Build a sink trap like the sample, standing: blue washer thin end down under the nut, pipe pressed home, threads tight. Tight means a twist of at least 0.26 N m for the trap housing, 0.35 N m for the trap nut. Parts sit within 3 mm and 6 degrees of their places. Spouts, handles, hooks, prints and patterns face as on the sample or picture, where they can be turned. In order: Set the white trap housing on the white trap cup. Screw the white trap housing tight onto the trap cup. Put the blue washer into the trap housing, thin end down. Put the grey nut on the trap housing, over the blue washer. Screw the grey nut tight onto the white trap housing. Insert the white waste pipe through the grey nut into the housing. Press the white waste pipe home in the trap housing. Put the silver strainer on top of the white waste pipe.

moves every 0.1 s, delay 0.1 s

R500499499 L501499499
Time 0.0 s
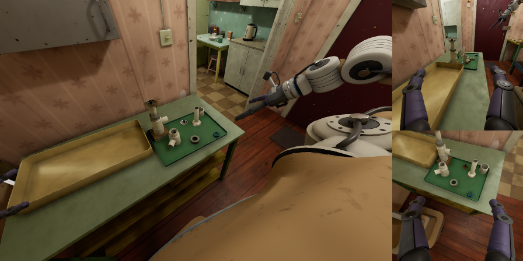C547 R549579356443573537559506581126t500426646i500574647e622519285 L368597286563507577577502436126t500575646i500426647e374562202 E461547

L501498497499499499500
L502497494497497499500
L504496489495493499500
R501498498 L506494484492490499500
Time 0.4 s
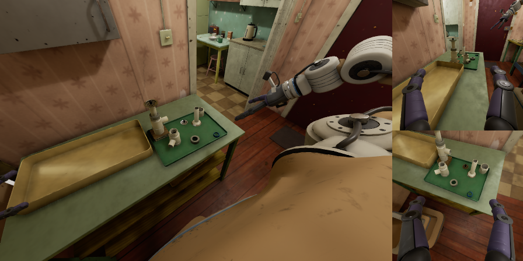C547 R549580356443573536559506581126t500426646i500574647e622519285 L369597284560509580580498440126t500575646i500426647e373562194 E461547

L507493480491488500500
L507492478490486502500
L507491478490485504500
L508490479491485505500
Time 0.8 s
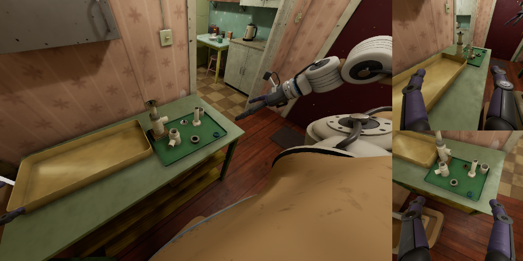C546 R549579356443573537559506581126t500426646i500574647e622519285 L370595277543523587590493457126t500575646i500426647e376563170 E461547

L508491480492485506500
L508492481493486507500
L508492484494490506500
L506494488496493505500
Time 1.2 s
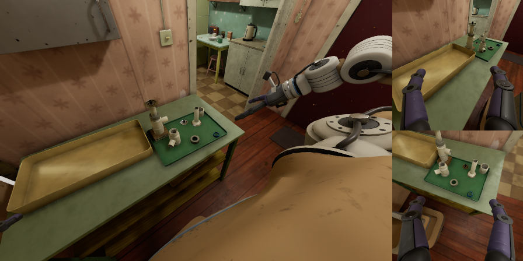C546 R549579356443573537559506581126t500426646i500574647e622519286 L373592270523535591597498476126t500575646i500426647e379553155 E461547

L504496493498496503500
hold
hold
hold
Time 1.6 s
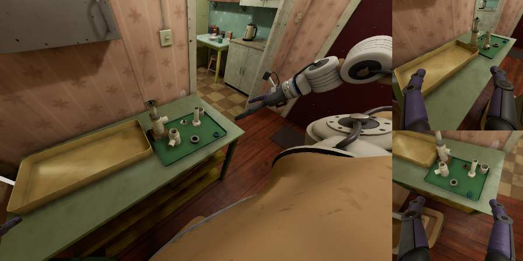C546 R549579356443573537559506581126t500426646i500574647e622519286 L373592268519537591598500480126t500575646i500426647e380550153 E461547

hold
L501498498
hold
L501498498
hold
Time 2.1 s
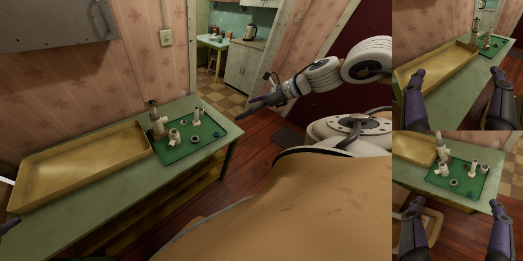C546 R549579356443573537559506581126t500426646i500574647e622519285 L373591268519537591598500479126t500575646i500426647e380549152 E461547

L501498499
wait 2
B501496500
B502488499
B503479498
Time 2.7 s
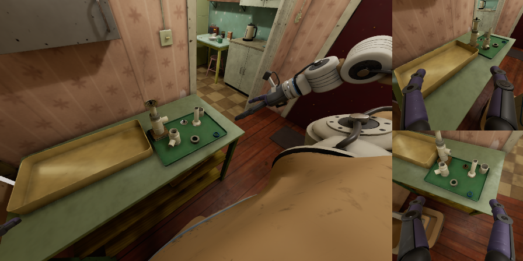C546 R549579356443573537559506581126t500426646i500574647e623519287 L374591268519537591598500479126t500575646i500426647e381549154 E461547

B504472498
B506464497
B507456497
B508449496
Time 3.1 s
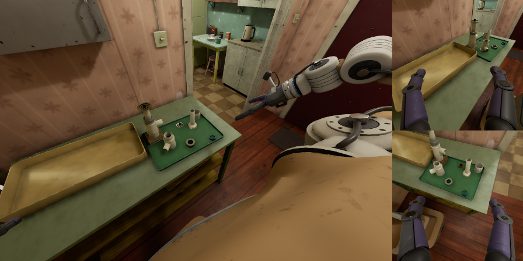C546 R549579356443573537559506581126t500426646i500574647e624519288 L374591268519537591598500479126t500575646i500426647e382550155 E461547

B509444496
B510438495
B511434495
B511430494
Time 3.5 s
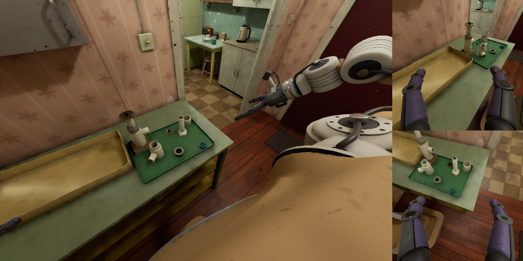C546 R549579356443573537559506581126t500426646i500574647e625519288 L374591268519537591598500479126t500575646i500426647e382549155 E461547

B511427494
B511425494
B512427494
B512427494
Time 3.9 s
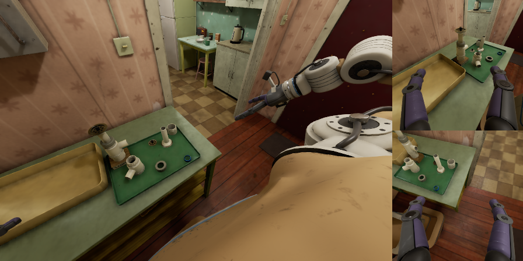C546 R549580356443573537559506581126t500426646i500574647e624519288 L373591268519537591598500479126t500575646i500426647e382549155 E461547

B512427494
B511429495
B510433495
B510435495
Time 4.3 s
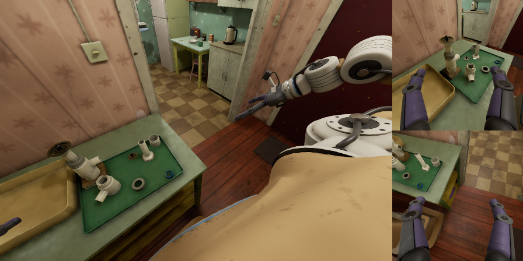C547 R549580356443573536559506581126t500426646i500574647e624519287 L374591268519537591598500479126t500575646i500426647e382549155 E461547

B509440495
B509446496
B508453496
B506460497
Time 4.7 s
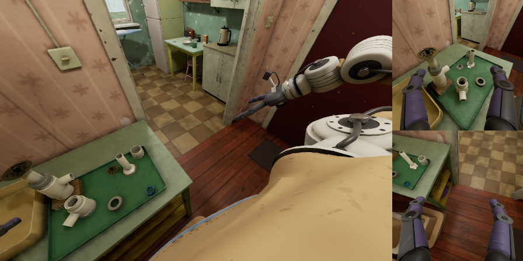C547 R549580356443573536559506581126t500426646i500574647e623519286 L373591267519538591598500479126t500575646i500426647e380549153 E461547

B505466497
B504476498
B503484499
B501492500
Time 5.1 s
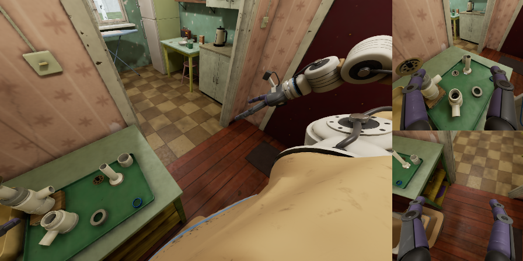C547 R549580356443573536559506581126t500426646i500574647e622519285 L373591267519538591598500479126t500575646i500426647e379549152 E461547

hold
hold
hold
hold
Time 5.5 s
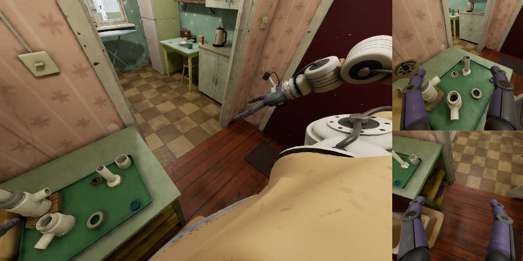C546 R549579356443573537559506581126t500426646i500574647e622519286 L373591268519537591598500479126t500575646i500426647e380549152 E461547

hold
R501502499e497494500 L501502499
R501507499e494489499 L501507499e502514499
R501510499e492489499 L500510499e503522499
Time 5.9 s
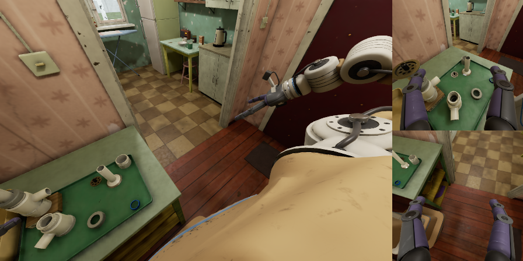C546 R549580356443573536559506581126t500426646i500574647e621516285 L374591268519537591598500479126t500575646i500426647e380551152 E461547

R500508499e493491499 L500509499e503522499
Re495492499 Le503514499
hold
R501498499
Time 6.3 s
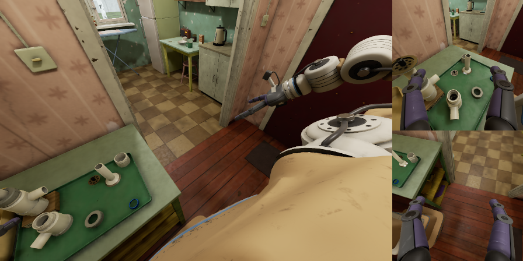C546 R549579356443573537559506581126t500426646i500574647e619509285 L374591268519537591598500479126t500575646i500426647e381554152 E461547

L501498499
hold
E506500
E526502
E557503
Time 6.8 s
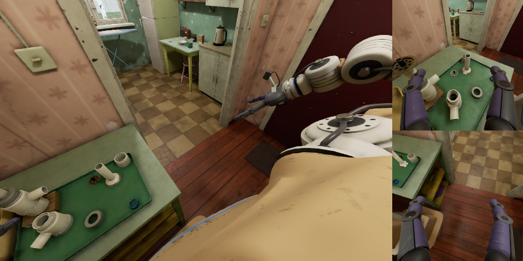C546 R551579356443573537560506580126t500426646i500574647e619509284 L374591269520537591598500478126t500575646i500426647e380554153 E462547

E592506
E622507
E640508
E646509
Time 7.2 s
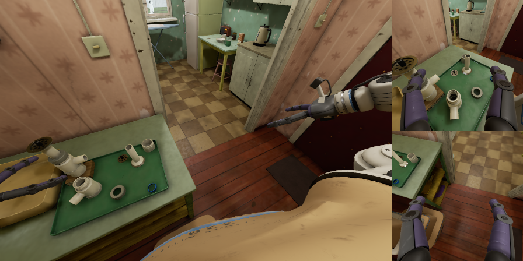C548 R593579328461573555585506553126t500426646i500574647e631509236 L397590312552537577583500444126t500575646i500426647e360553202 E483548

E636508
E614507
E581505
hold
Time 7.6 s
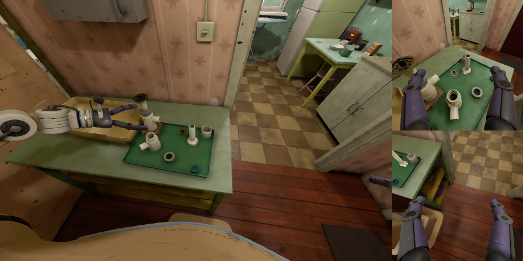C550 R630578265495573568600506501126t500426646i500574647e614508167 L454590353584537539542500409126t500575646i500426647e365552279 E515550

hold
hold
hold
hold
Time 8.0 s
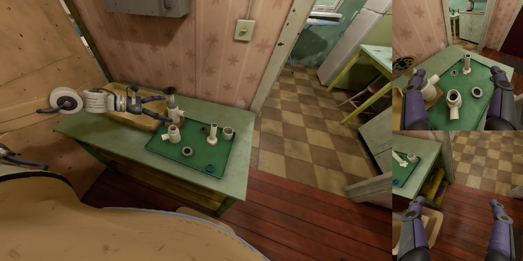C550 R633578250503573568599506490126t500426646i500574647e606508155 L468590358588537529531500405126t500575646i500426647e371552293 E521550

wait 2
R494503505502508508500t500510500i500490500 L498505498499497501500t500489500i500511500
R487508513504516517500t500512500i500488500 L497513496498494503500t500488500i500512500
R480514523506526528500t500511500i500489500 L495523494496489505500t500489500i500511500
R475517530508533536500t500508499i500490499 L494531493495485506500t500492499i500510499
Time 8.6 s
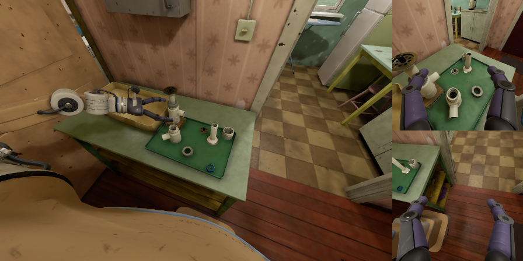C550 R629580254502571570595521476111t500436646i500564647e610511156 L467593357585540533537499407111t500564646i500436647e371552292 E521550

R471519533509536541500t500506500i500489500 L492536492495483507500t500494500i500511500
R471518531508534542500t500506500i500489500 L492536492495482507500t500494500i500511500
R474516528507530539500t500506500i500495500 L494532493496483506500t500494500i500512500
R477515525506526535500t500507500i500496500 L495529494497485505500t500493500i500512500
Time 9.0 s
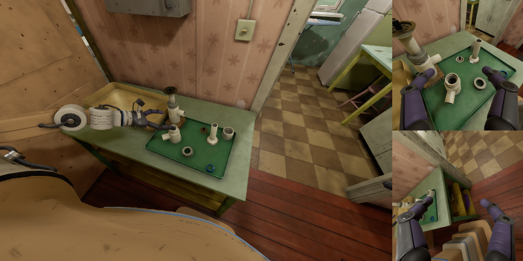C550 R618588268499563578547569445091t500444646i500552647e621521163 L464608355571551549558497419091t500556646i500448647e370556289 E521550

R478514525506524534500t500507500i500496500e523517527 L496527497497486505500t500493500i500505500
R475516528506526539500t500501501i500491500 L499529500497484505500t500492500i500505500
R473519531506528545500t500496500i500499500 L502528504497484505500t500492500i500503500
R473519532506528547500t500501500i500500499 L504521505498487504500t500503500
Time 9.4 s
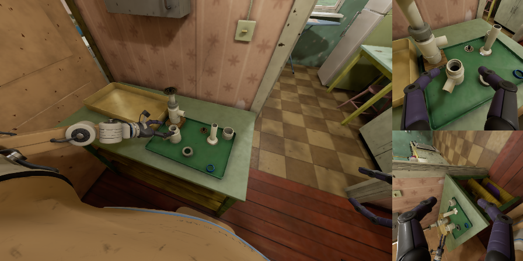C550 R609595280498555583485582445080t500449647i500546647e630532176 L462622355556557560574498433074t500547646i500457647e375570287 E521550

R472519532505527548500t500504499i500502500 L505512505499491503500t500493500i500518498
R471518532504526549500t500514499i500481498 Lt500498500i500501500
R472517531502525548500t500501500i500501500
R472518531501524549500t500499500i500503500 Lt500497500i500494501
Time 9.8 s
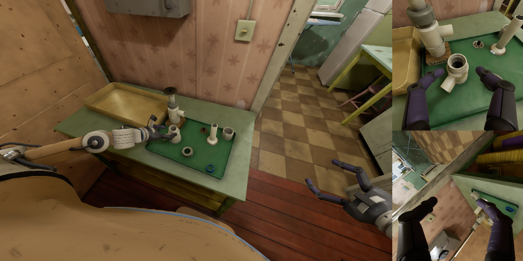C550 R597604293495547588420551469067t500456646i500540646e634550192 L464626357547560565581500441061t500543646i500465646e378576286 E521550

R472518531500524550500 L499499500t500499500i500496500
R473517531499523551500
R474517530497522550500
R473516530496522550500e486530535
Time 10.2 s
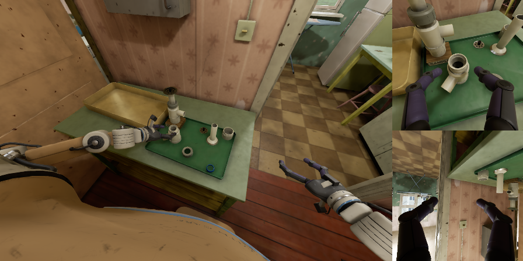C550 R586611307493543590401484500078t500452646i500547647e631566207 L464626357547560565581500441065t500542646i500460647e379576286 E521550

R473517530495523550500e483529535
R474516529494523550500e481526532
R475516529493523550500
R475516530492523551500
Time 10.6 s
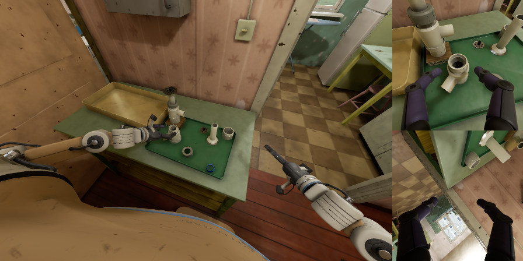C550 R576618319492544590441426531078t500452646i500547647e623577220 L464626357547560565581500441066t500542646i500459647e379576286 E521550

R475516529492524549500
R475515529491525550500
R475515528491524549500
R475516529491525550500e464523521
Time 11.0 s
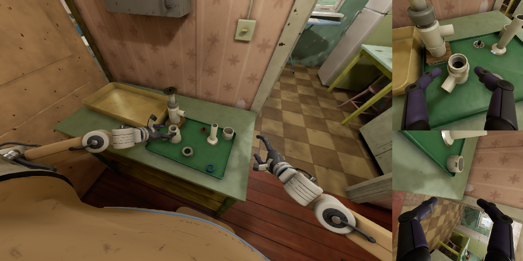C550 R566625332490547588514413548078t500452646i500547647e611588229 L464626357547560565581500441066t500542646i500459647e379576286 E521550

R475516529491526549500e460522520
R475516529490527549500
R475517530490526547500
R477518531490525544500
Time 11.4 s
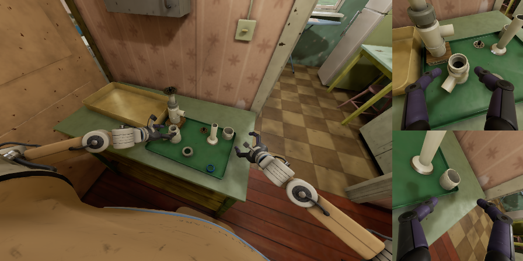C550 R555633345488551585579453539078t500452646i500547647e594596237 L464626357547560565581500441066t500542646i500459647e379576286 E521550

R479518531492522538500
R486515526495515525500
R492511519498508513500 L501498498
R498504509
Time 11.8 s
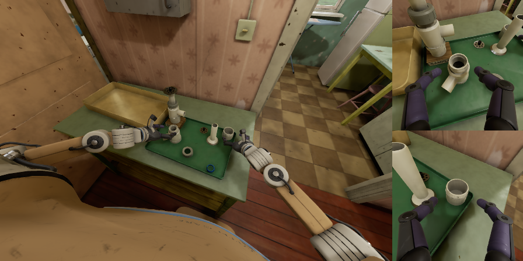C550 R548640357486553584598498517078t500452646i500547647e578597245 L464626357547560565581500441066t500542646i500459647e379576285 E521550

R500500502500501501500
hold
L500499499500499500500
R501498499 L500499499
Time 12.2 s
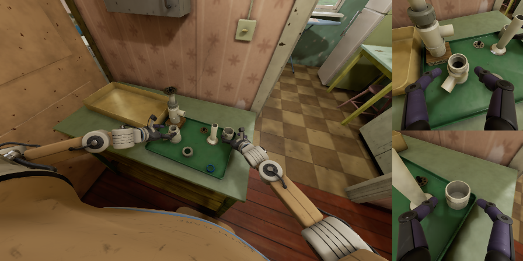C550 R547641358486553584599500516078t500452646i500547647e577597246 L464626356547560565581500441066t500542646i500459647e379576286 E521550

hold
hold
hold
R501497498 L502498499
R501497497
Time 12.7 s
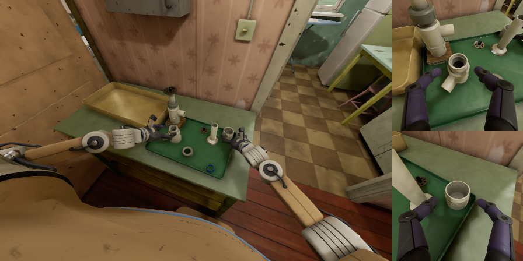C550 R547641358487553584599500516078t500452646i500547647e577597246 L464626357547560565581500442066t500542646i500459647e379576285 E521550

R501497497
R501498498 L501498498
hold
hold
R500501503 L503501501
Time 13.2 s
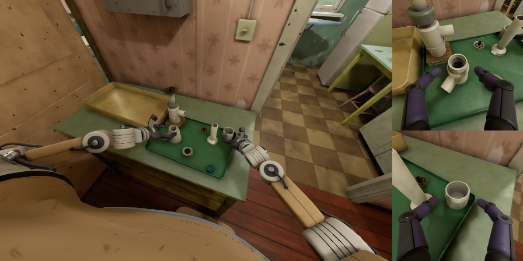C550 R547641358486553584599500516078t500452646i500547647e577597245 L464626356547560565581500442066t500542646i500459647e379577286 E521550

R499504507 L505504505
R498508513 L508508509
R497510517 L510511512500501500500
R497509515 L509510510
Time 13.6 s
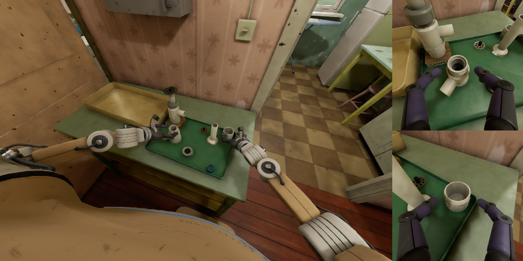C550 R547644362486553584599500516078t500452646i500547647e573594251 L467629359547560565581500442066t500542646i500459647e383581287 E521550

R498506510 L507506507
L504502502
hold
R501498498
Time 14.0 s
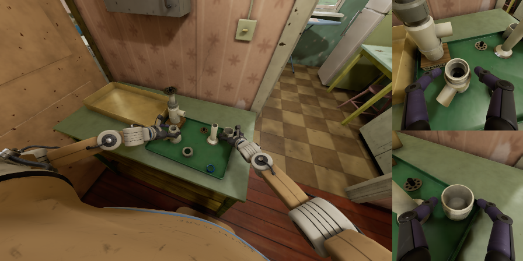C550 R546646366486553584599500516078t500452646i500547647e570591255 L469632362547560564581500441066t500542646i500459647e386583287 E521550

Rt500505500i500495500 Lt500495500i500505500
hold
Rt500505500i500495500 Lt500495500i500505500
Rt500504500i500495500 Lt500495500i500505500
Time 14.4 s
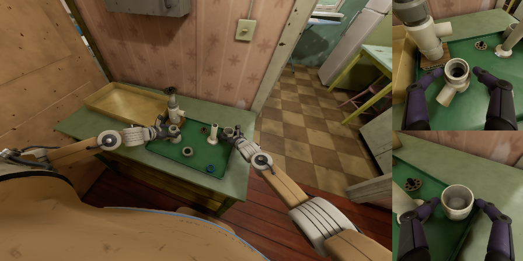C550 R546646366486553584599500516070t500456646i500543647e569591255 L469632362547560564581500441057t500537646i500463647e386583287 E521550

Rt500504500i500495500 Lt500495500i500505500
Rt500504500i500495500 Lt500495500i500505500
Rt500505500i500495500 Lt500495500i500505500
Rt500505500i500495500 Lt500494500i500505500
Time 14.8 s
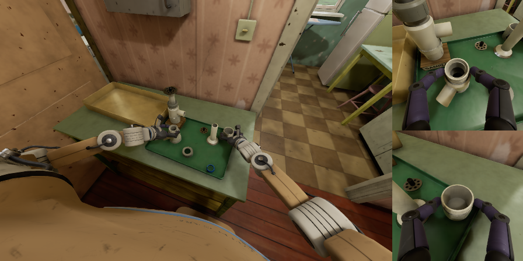C550 R546646366486553584599500516060t500461646i500538647e569591255 L469632362547560564581500441046t500531646i500468647e386583287 E521550

Rt500500499i500499500 Lt500494500i500505500
Rt500508499i500488498 Lt500495499i500506499
Rt500516497i500475494 Lt500488496i500519494
Rt500524495i500466490 Lt500480493i500531489
Lt500478492i500534487
